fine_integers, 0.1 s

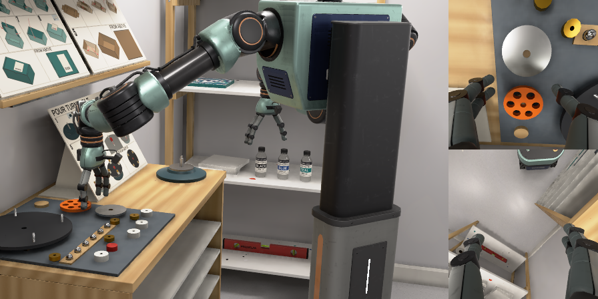R 593 -180 110, 0 0 -100, 0 100 0, 126, tips 0 -75 146, 12 74 147, -12 74 147. L 377 508 50, 1 -1 -100, -75 67 -1, 95, tips 0 56 145, 12 -55 146, -12 -55 146. Base. Camera -1165 941 595, 85 -46 -25, -47 -88 3
59292,-18002,11001,20,-31403,21,12610,0,-7489,14558,1152,7363,14674,-1151,7363,14674,37732,50844,5025,-12808,28643,-116,9460,0,5644,14532,1152,-5511,14630,-1151,-5540,14641,0,0,0

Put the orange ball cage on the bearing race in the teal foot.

59385,-18013,10951,20,-31408,9,12610,0,-7487,14560,1151,7360,14675,-1152,7360,14675,40315,54182,4858,-12802,28631,5,9510,0,5731,14524,1151,-5542,14627,-1151,-5602,14623,2,2,2
